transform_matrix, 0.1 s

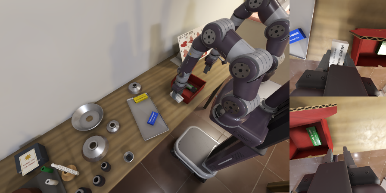R 333 -218 149, 0 0 -100, -1 -100 0, 36. L 360 125 116, 0 2 -100, -15 -99 -2, 45. Base. Camera 111 680 844, 44 -42 -79, -71 -71 -1
right matrix: 1.000 -0.007 -0.003 0.333 -0.007 -1.000 0.001 -0.218 -0.003 -0.001 -1.000 0.149; gripper: 0.036
left matrix: 0.988 -0.153 0.000 0.360 -0.153 -0.988 0.015 0.125 -0.002 -0.015 -1.000 0.116; gripper: 0.045
base: 0.000 0.000 0.000

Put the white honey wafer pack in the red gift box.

right matrix: 1.000 -0.007 -0.001 0.332 -0.007 -1.000 0.002 -0.219 -0.001 -0.002 -1.000 0.149
left matrix: 0.998 -0.064 -0.007 0.342 -0.064 -0.998 0.009 0.061 -0.008 -0.009 -1.000 0.120; gripper: 0.042
